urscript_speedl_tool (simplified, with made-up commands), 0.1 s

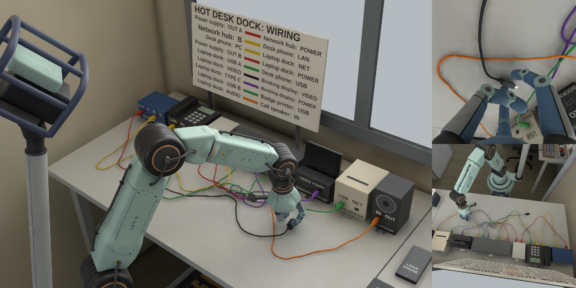R 128 1152 1199, 7 99 10, 54 -12 83, 34, tips 0 28 102, 20 12 147, -20 12 147. Base. Camera 1179, -4 58 81, 100 7 0

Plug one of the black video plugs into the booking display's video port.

speedl(in_tool([0.025, 0.004, 0.001, 0.00, 0.00, 0.00]), a=5)
rq_move(195)
set_thumb([0.000, 0.000, 0.000])
set_index([0.000, 0.000, 0.000])
set_middle([0.000, 0.000, 0.000])
set_base([0.000, 0.000, 0.00])
